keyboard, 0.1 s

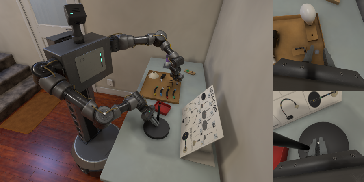R 141 821 685, 63 71 -32, -44 -1 -90, 9. L 393 818 1201, 34 84 43, 78 0 -62, 31. Base. Camera 863, 0 62 79, 100 0 0

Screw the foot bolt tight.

R> z15
